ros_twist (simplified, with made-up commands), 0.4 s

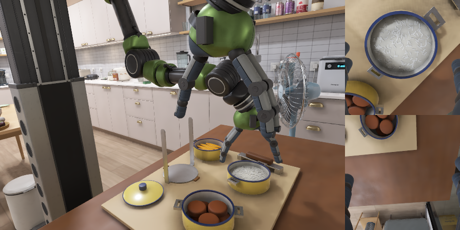R 682 -49 293, -1 0 -100, 100 0 -1, 126, tips 0 -75 146, 12 74 147, -12 74 147. L 631 218 97, 0 1 -100, 88 47 0, 126, tips 0 75 145, 12 -74 147, -12 -74 147. Base. Camera 831 -320 383, -64 72 -27, 76 65 -6

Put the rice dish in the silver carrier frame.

right_twist: {linear: {x: 0.000, y: 0.000, z: 0.000}, angular: {x: 0.00, y: 0.00, z: 0.00}}
right_gripper: {position: 0.126}
right_thumb: {thumb_x: 0.000, thumb_y: 0.000, thumb_z: 0.000}
right_index: {index_x: 0.000, index_y: 0.000, index_z: 0.000}
right_middle: {middle_x: 0.000, middle_y: 0.000, middle_z: 0.000}
left_twist: {linear: {x: 0.001, y: 0.000, z: -0.001}, angular: {x: 0.00, y: 0.01, z: 0.01}}
left_gripper: {position: 0.126}
left_thumb: {thumb_x: 0.000, thumb_y: 0.000, thumb_z: 0.000}
left_index: {index_x: 0.000, index_y: 0.000, index_z: 0.000}
left_middle: {middle_x: 0.000, middle_y: 0.000, middle_z: 0.000}
cmd_vel: {linear: {x: 0.000, y: 0.000}, angular: {z: 0.000}}
